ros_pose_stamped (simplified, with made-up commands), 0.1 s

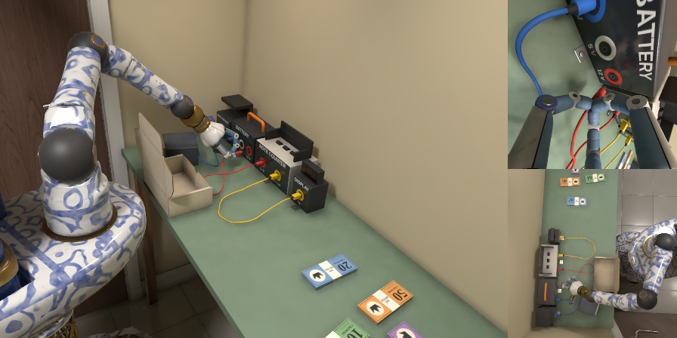R 654 29 48, 52 -45 -73, 4 -84 54, 0, tips 0 -8 133, 5 4 130, -8 7 134. Base. Camera -314 -730 745, 70 49 -52, 60 -80 6
pose: {position: {x: 0.6542, y: 0.0294, z: 0.0475}, orientation: {x: 0.924, y: 0.095, z: 0.255, w: 0.268}}
gripper: {position: 0.0005}
thumb: {thumb_x: 0.0000, thumb_y: -0.0083, thumb_z: 0.1334}
index: {index_x: 0.0050, index_y: 0.0036, index_z: 0.1301}
middle: {middle_x: -0.0078, middle_y: 0.0067, middle_z: 0.1337}
base: {forward: 0.0000, left: 0.0000, turn_left: 0.000}

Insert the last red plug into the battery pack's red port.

pose: {position: {x: 0.6571, y: 0.0285, z: 0.0473}, orientation: {x: 0.924, y: 0.091, z: 0.254, w: 0.269}}
gripper: {position: 0.0000}
thumb: {thumb_x: 0.0000, thumb_y: 0.0023, thumb_z: 0.1259}
index: {index_x: -0.0040, index_y: -0.0025, index_z: 0.1230}
middle: {middle_x: 0.0062, middle_y: -0.0034, middle_z: 0.1216}
base: {forward: 0.0001, left: 0.0000, turn_left: 0.000}
